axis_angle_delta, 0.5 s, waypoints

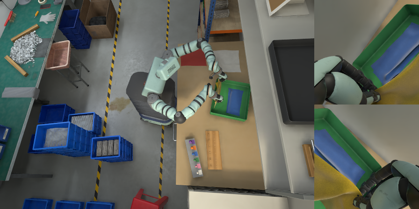R 637 -92 159, 0 0 -100, 100 1 0, 0, tips 15 30 103, 18 42 103, 3 37 105. L 638 94 163, 0 1 -100, -100 -1 0, 0, tips 16 -31 104, 18 -42 105, 4 -33 103. Base. Camera 503 -732 1592, -22 32 -92, 95 28 -13

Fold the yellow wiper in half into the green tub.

right position: -0.6 0.0 -1.7; rotation: -0.13 0.96 0.25 0.1; thumb: 0.1 2.6 -1.3; index: -0.1 -1.5 -0.8; middle: 0.1 -1.0 -0.6
left position: -0.7 -0.1 -2.1; rotation: -1.00 -0.05 -0.04 0.4; thumb: 0.1 -3.0 -1.6; index: -0.2 2.1 -1.2; middle: 0.1 0.6 -0.5
base: 0.0 0.0 0.0
